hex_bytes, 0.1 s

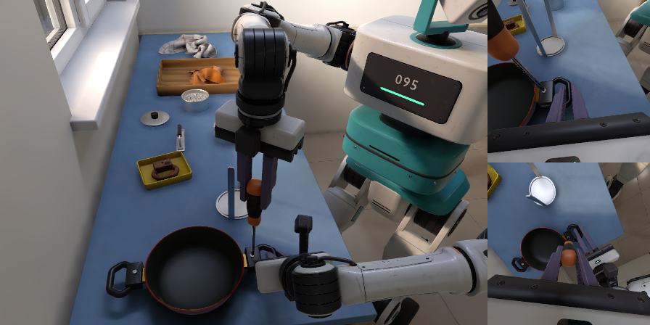R 29 428 437, 1 100 1, 87 0 -49, 28. L 78 616 446, -12 70 70, 99 0 17, 13. Base. Camera 660, 1 63 78, 100 -2 0

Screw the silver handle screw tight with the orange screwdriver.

80080180E7FE7FE97DDB2800800800800800800FF6800800800
